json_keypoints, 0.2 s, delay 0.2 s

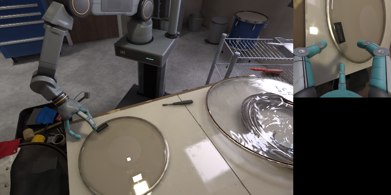R 643 25 38, 4 61 -79, 89 34 30, 86, tips 0 -51 146, 45 25 146, -44 25 146. Camera 933 424 655, -65 -28 -71, -40 91 1
{"arm": {"points": [638.9, -48.2, 132.6, 596.1, 7.1, 21.6, 690.7, 43.1, 53.9], "thumb": [0.0, -51.4, 146.2], "index": [44.6, 25.3, 146.3], "middle": [-43.8, 25.5, 146.3]}}

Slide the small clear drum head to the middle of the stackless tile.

{"arm": {"points": [639.2, -48.4, 123.3, 596.8, 7.1, 12.3, 690.8, 42.8, 44.5], "thumb": [0.0, -52.0, 146.3], "index": [45.1, 26.0, 146.5], "middle": [-43.9, 25.5, 146.2]}}
